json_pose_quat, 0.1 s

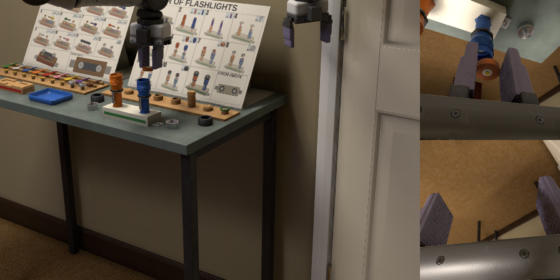R 104 -250 206, 0 -3 -100, 4 -100 3, 94. L 207 146 155, -6 5 -100, -68 -73 0, 27. Base. Camera -1505 541 609, 89 -29 -36, -31 -95 -1
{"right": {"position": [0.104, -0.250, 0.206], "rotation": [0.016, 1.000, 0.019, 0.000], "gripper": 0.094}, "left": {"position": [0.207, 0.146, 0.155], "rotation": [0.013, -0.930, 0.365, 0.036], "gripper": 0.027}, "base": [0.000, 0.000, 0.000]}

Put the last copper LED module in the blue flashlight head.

{"right": {"position": [0.104, -0.251, 0.207], "rotation": [0.017, 1.000, 0.019, 0.000]}, "left": {"position": [0.205, 0.160, 0.147], "rotation": [0.021, -0.929, 0.364, 0.057], "gripper": 0.000}}
